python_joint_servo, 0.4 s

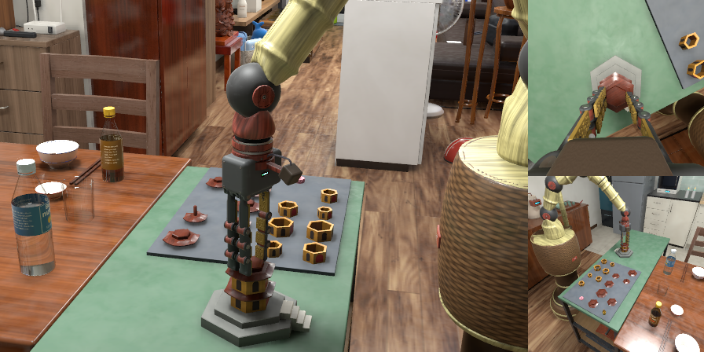R joints -34 26 31 85 0 39 63, 532 338 124, 0 0 -100, -49 -87 0, 40. Torso joints 227. Base. Camera 337 1301 649, 17 -92 -37, -98 -19 2
arm.servo_j([-0.593, 0.445, 0.533, 1.481, 0.000, 0.676, 1.107])
arm.gripper.move(0.040)
torso.move(0.227)
base.move(0.000, 0.000, 0.000)

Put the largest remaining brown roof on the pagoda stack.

arm.servo_j([-0.591, 0.447, 0.536, 1.482, 0.000, 0.670, 1.106])
arm.gripper.move(0.056)
